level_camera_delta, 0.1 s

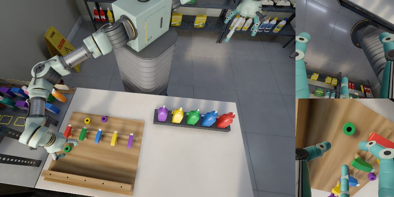R -430 776 145, 1 100 1, 23 -1 97, 65, tips 0 -41 147, 35 20 147, -35 20 147. L 423 463 629, 0 100 0, -69 0 -72, 142, tips 0 82 147, 71 -41 147, -71 -41 147. Base. Camera 879, -1 88 48, 100 1 0

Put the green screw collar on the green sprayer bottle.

R462529501500497501501t500500500i500501500m500499500 L500500500 B500500500
